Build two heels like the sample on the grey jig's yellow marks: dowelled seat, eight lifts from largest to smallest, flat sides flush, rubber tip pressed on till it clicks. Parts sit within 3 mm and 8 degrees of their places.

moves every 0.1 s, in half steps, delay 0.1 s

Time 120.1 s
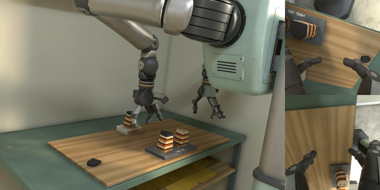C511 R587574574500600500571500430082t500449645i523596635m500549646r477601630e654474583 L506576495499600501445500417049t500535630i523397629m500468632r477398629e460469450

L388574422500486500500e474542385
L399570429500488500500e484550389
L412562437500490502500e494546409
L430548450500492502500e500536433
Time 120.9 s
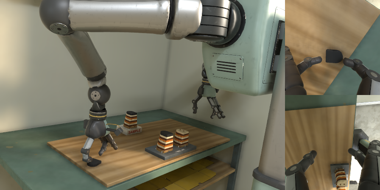C511 R587574574500600500571500430082t500449645i523596635m500549646r477601630e654474583 L469601470500600500457500410049t500535630i523397629m500468632r477398629e454485412

hold
L502498498500500500500
hold
hold
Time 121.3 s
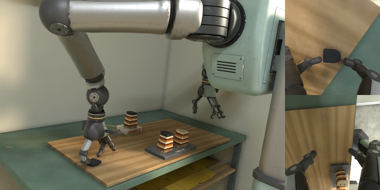C511 R587574574500600500571500430082t500449645i523596635m500549646r477601630e653474583 L469602469500600500458500409049t500535630i523397629m500468632r477398629e454485411

L502502502500502500500
L504508503500504500500
L504512501
L500514498t500498499m500501499
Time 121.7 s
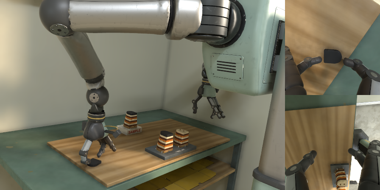C511 R587574574500600500571500430082t500449645i523596635m500549646r477601630e653474583 L469603470500600500457500410049t500535630i523397629m500468632r477398629e454485412

L501510496t500495499m500505499
hold
L500500498
Lt500502500m500501499
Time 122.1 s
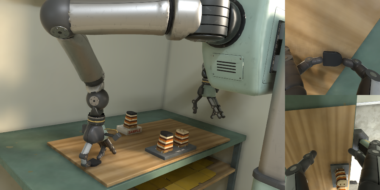C511 R587574574500600500571500430082t500449645i523596635m500549646r477601630e653474583 L469605470500600500456500410043t500532630i523397629m500470631r477398629e454487413

Lt500499500i500501501m500506498r500502502
Li500503502r500504503
Lt500496498i500504503m500508498r500504504
L502496498m500506499r500505504
L502494498t500495498i500505504m500506499r500505504
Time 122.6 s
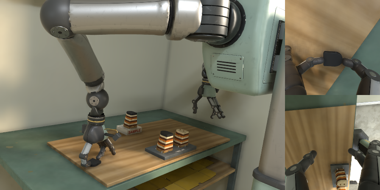C511 R587574574500600500571500430082t500449645i523596635m500549646r477601630e653474583 L469605470500600500456500410041t500532629i523401632m500473630r477400632e454487413

L500490498t500496499r500503502
L500484498t500495499i500504503m500507498r500503502
L502476498i500504503m500508498r500503502
L508458503500504500500t500494498i500504503m500509497r500504503
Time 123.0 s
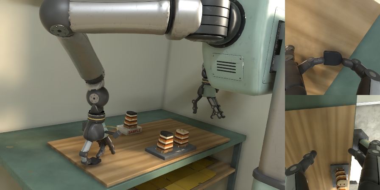C511 R587574574500600500571500430082t500449645i523596635m500549646r477601630e653474583 L469602470500600500456500410039t500531629i523405636m500474631r477405635e454486412

L515438509500510500500
L531422520500520500500t500492498i500504502m500511496r500504503
Re496498501 L553414534500532500500e497454536
L574416550500546500500t500492497i500504502m500513495r500504502e498450567
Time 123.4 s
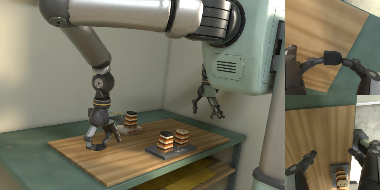C511 R587574574500600500571500430082t500449645i523596635m500549646r477601630e653474583 L474588473500600500447500415039t500531629i523410639m500474631r477410639e454480411

L592426562500558500500
L603450570498566500500t500491497i500503502m500515494r500504502
L609472573498570500500t500490496i500504502m500515493r500504502
L611488573500570500500i500504503m500516493r500504502e537490641
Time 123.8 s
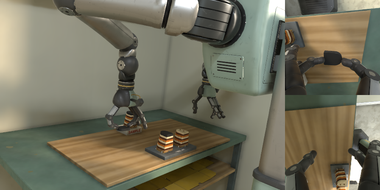C511 R587574574500600500571500430082t500449645i523596635m500549646r477601630e653474584 L494574488500600500415500448038t500530630i523414641m500474631r477414641e454471430

L610496575502570500500t500489495i500504502m500517492r500504502e550492639
L610498575502570500500i500504502r500504502e561494633
L611500573500572498500
L609500573500572500500t500488495i500503502m500518491r500503502
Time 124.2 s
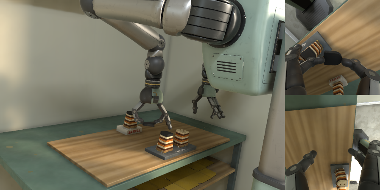C511 R587574574500600500571500430082t500449645i523596635m500549646r477601630e653474583 L518574505499600500400499500038t500530629i523419643m500474631r477419643e465469461

L607500572502570500500
L601508567502564498500
L590518561502558498500i500502501r500502501e588508575
L574526550502550500500
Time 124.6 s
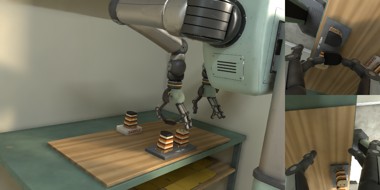C511 R587574574500600500571500430082t500449645i523596635m500549646r477601630e653474584 L542575521500600499413500549038t500530629i523421645m500474631r477421645e483471484

L556528539502538500500
L536522523502524498500
L522512512502514498500
L509506504
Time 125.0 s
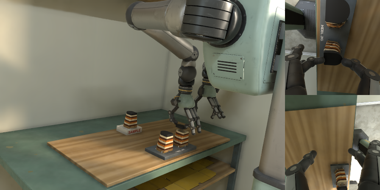C511 R587574574500600500571500430082t500449645i523596635m500549646r477601630e653474584 L553581529500600499428500570038t500530629i523422645m500474631r477422645e497473494

L502500498502502500500
hold
L500498498
hold
L501498496503500496500
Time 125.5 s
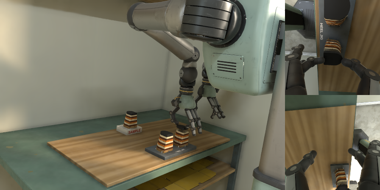C511 R587574574500600500571500430082t500449645i523596635m500549646r477601630e653474584 L554581530500600500430500571038t500530630i523422645m500474631r477422645e499474495

L501498496505500493500
L501500496503502492500
L501502496
L499504496502500498500
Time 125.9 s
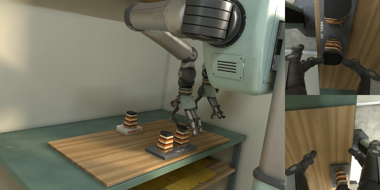C511 R587574574500600500571500430082t500449645i523596635m500549646r477601630e653474584 L554582530504600502430501572038t500530630i523422645m500474631r477422645e496474494

L500506498
L500510498500500500500
L501510496
L501510496
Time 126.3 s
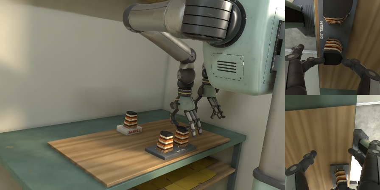C511 R587574574500600500571500430082t500449645i523596635m500549646r477601630e653474584 L554583530504600503430501572039t500530630i523422645m500474631r477422645e495476493

L499512496
L499514496
L499514496
hold
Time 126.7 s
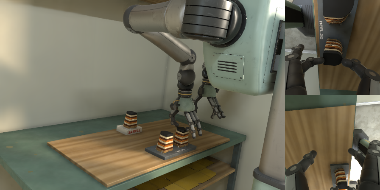C511 R587574574500600500571500430082t500449645i523596635m500549646r477601630e653473584 L554584530504600503430501572039t500530629i523422645m500473630r477422645e496476493

hold
L499504496
L499498496t500491497m500515495
L499496496t500497499m500505499
Lt500500499m500500499
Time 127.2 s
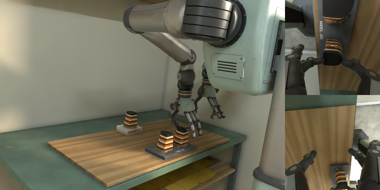C511 R587574574500600500571500430082t500449645i523596635m500549646r477601630e653474584 L554584530504600503430501572039t500530629i523422645m500473630r477422645e496476493

L500494498t500501500m500499500
L500492498t500500499m500501500
L500486498m500501500
L501480496t500502500m500498500
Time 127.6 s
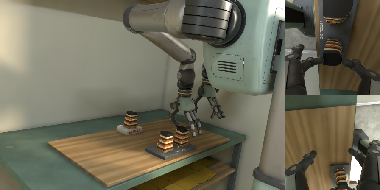C511 R587574574500600500571500430082t500449645i523596635m500549646r477601630e653474584 L554583530504600503430501572040t500531628i523422645m500472630r477422645e495476493

L497468495t500506504i500498499m500494502r500498499
L494458491t500510509i500487493m500489508r500487493
L481466480t500511513i500485491m500491511r500486492
L463482467t500510513i500486492m500489513r500484490e470480476
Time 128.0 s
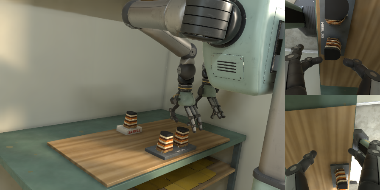C511 R587574574500600500571500430082t500449645i523596635m500549646r477601630e653474584 L553577529504600503430501572051t500536632i523418644m500467633r477418643e494472492

L442492453t500509509i500488491m500490509r500487491
L426498438498500502500i500490492r500490492
L412500425
L405498419500500502500r500497497
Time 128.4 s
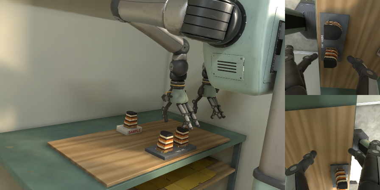C511 R587574574500600500571500430082t500449645i523596635m500549646r477601630e653474584 L542575519504600502430501572077t500548645i523402633m500453646r477401632e483468483

L401498417500500502500i500498498e431484410
L401498417498500502500t500500499e437482403
L403498419497500504500e442490398
L403500419e447492389
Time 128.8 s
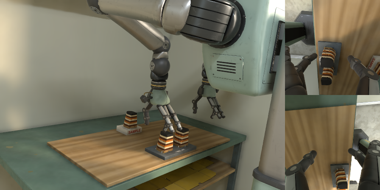C511 R587574574500600500571500430082t500449645i523596635m500549646r477601630e653474583 L520574502502600502430501572079t500549645i523398629m500453647r477398629e467465463

L408500424e459492389
L415500430500500502500e469498393
L431500443e477516404
L447498456e485522424
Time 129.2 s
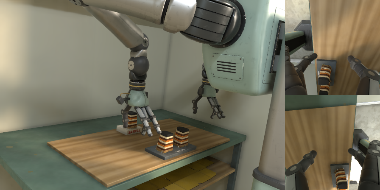C511 R587574574500600500571500430082t500449645i523596635m500549646r477601630e654474583 L499575485501600501430500572079t500549645i523398629m500453647r477398629e457463438

L465498471498498502500e492512454
L479500482
L492500490500500502500
hold
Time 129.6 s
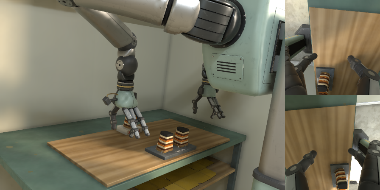C511 R587574574500600500571500430082t500449645i523596635m500549646r477601630e653474583 L491575478501600500430501571079t500549645i523398629m500453647r477398629e454466425

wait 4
L502500498
hold
hold
hold
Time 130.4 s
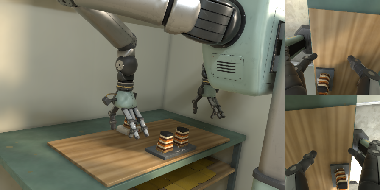C511 R587574574500600500571500430082t500449645i523596635m500549646r477601630e653474583 L490575478500600500430500572079t500549645i523398629m500453647r477398629e454466425

R499498494t500504500i500507494m500496500
R494498489t500507498m500493497
R488498479t500510493m500490492
R481500470t500510491m500489488
R474500463t500508490m500490487
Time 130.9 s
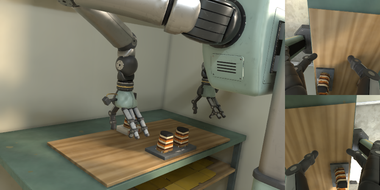C511 R586574572500600500571500430068t500455643i523601631m500541643r477601630e651474584 L491575478500600500430500572079t500549645i523398629m500453647r477398629e454466425

R468498455t500508489m500490492
R466498451t500509492m500490496
R464498451m500490499
R467498449t500505498m500490499
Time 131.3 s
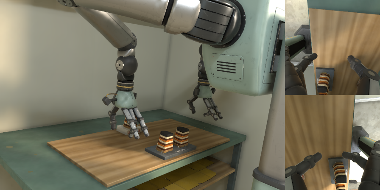C511 R579574563500600501571500430044t500467631i523601630m500528631r477601630e641473587 L490575478500600500430500572079t500549645i523398629m500453647r477398629e454466425

R467498449t500504500m500489500
R466498451t500504501m500495500
R466498451498502500500t500504501m500495500
R464498451t500507501
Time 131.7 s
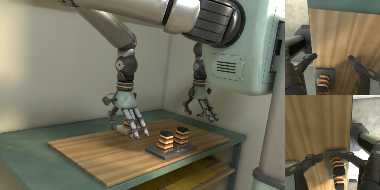C511 R571574552500600501571500430027t500472628i523601630m500517631r477601630e626473588 L490575478500600500430500572079t500549645i523398629m500453647r477398629e454466425

R464498451
R467500449t500505500e430496493
R466500451t500505500
R470504456t500504499
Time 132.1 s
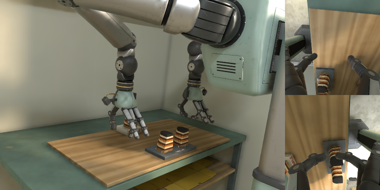C511 R563574541500600500570500429019t500478629i523601630m500514631r477601630e610473587 L490575478500600500430500572079t500549645i523398629m500453647r477398629e454466425

R473510458t500500499
R478516465500500502500t500502498i500500499m500495498r500500499 L502498500
R482520474t500501500i500501499m500501500r500501499
R489516482t500501500m500499500
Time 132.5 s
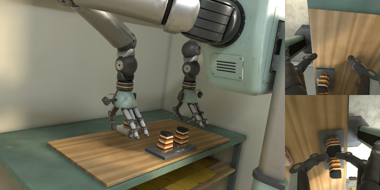C511 R556576533500600500570500429015t500481629i523601631m500514630r477601631e598476585 L490575478500600500430500572079t500549645i523398629m500453647r477398629e454466425

R496512489t500502501m500502501
R499512496i500504497r500504496
R502516498t500502500r500503497
R504516499i500502498r500503497
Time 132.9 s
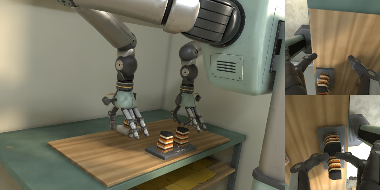C511 R554579530500600500570500429013t500483629i523601631m500514631r477600631e594479583 L490575478500600500430500572079t500549645i523398629m500453647r477398629e454466425

R502514498r500502498
R500512500
R502510498
R502512498
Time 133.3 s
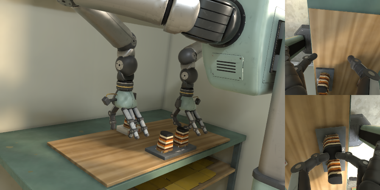C511 R554583530500600500570500429012t500484629i523603629m500514630r477600632e594481583 L490575478500600500430500572079t500549645i523398629m500453647r477398629e454466425

R502516498
Rt500500502
Rt500500501i500499501m500498500
R504504499t500503499i500495504m500493498r500500499
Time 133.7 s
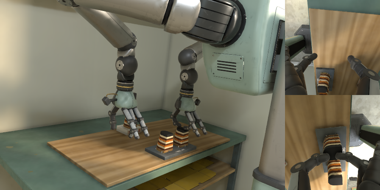C511 R554584530499600500570501429012t500484627i523603629m500514629r477599632e594482583 L490575478500600500430500572079t500549645i523398629m500453647r477398629e454466425

R504494499t500506498i500494505m500489495r500497502
R504484499t500507497i500494505m500490495r500495504
R502476498t500498503i500504497m500506504r500508493
R503484496t500495503
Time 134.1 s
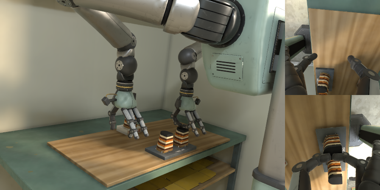C511 R554582530500600500570500429000t500488626i523597633m500505625r477593637e594481583 L490575478500600500430500572079t500549645i523398629m500453647r477398629e454466425

R502494498t500495503r500509492
hold
Rt500500501m500501500
R502494498t500497500m500503500r500502498
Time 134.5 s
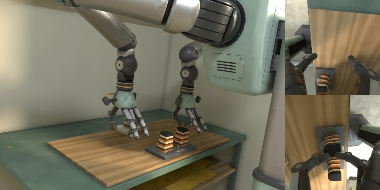C511 R554580530500600500570500429012t500485629i523602629m500514631r477600631e594480583 L490575478500600500430500572079t500549645i523398629m500453647r477398629e454466425

R504486499t500493500m500506500
R510476510t500490500m500509500
R520468524t500488502m500511500
R536474545t500488502m500512500
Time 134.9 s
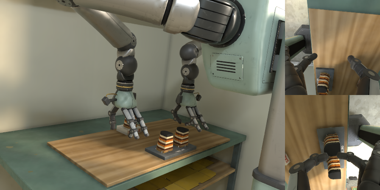C511 R555577531500600500570500429022t500479629i523602629m500519631r477600632e596478584 L490575478500600500430500572079t500549645i523398629m500453647r477398629e454466425

R552484569t500489502m500511501
R567494590m500507501
R579498602t500496500e647494509
R582500605e647492497
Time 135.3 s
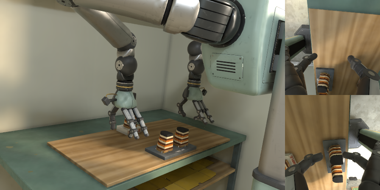C511 R566574545500600500570500429047t500467631i523602629m500532631r477599632e617475588 L490575478500600500430500572079t500549645i523398629m500453647r477398629e454466425

R576498597e627498485
R562500583e597502481
R549500564502500498500e570506482
R534498545
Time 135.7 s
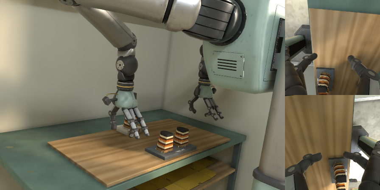C511 R582574567499600499570500429049t500466630i523602629m500533632r477599632e647474586 L491575478500600500430500572079t500549645i523398629m500453647r477398629e454466425

R522498526
R510498512
hold
R502498498
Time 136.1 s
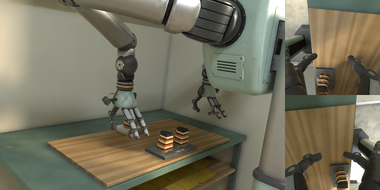C511 R587574574500600500570500429049t500466630i523602629m500533632r477599632e654475583 L490575478500600500430500572079t500549645i523398629m500453647r477398629e454466425

hold
hold
hold
hold
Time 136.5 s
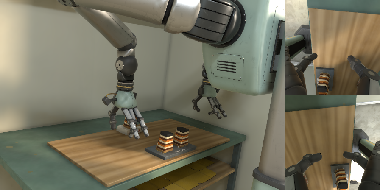C511 R587574574500600500570500429049t500466630i523602629m500533632r477599632e654475583 L490575478500600500430500572079t500549645i523398629m500453647r477398629e454466425

hold
hold
hold
hold
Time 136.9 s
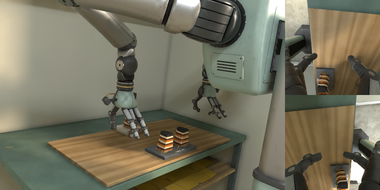C511 R587574574500600500570500429049t500466630i523602629m500533632r477599632e654475583 L490575478500600500430500572079t500549645i523398629m500453647r477398629e454466425

done
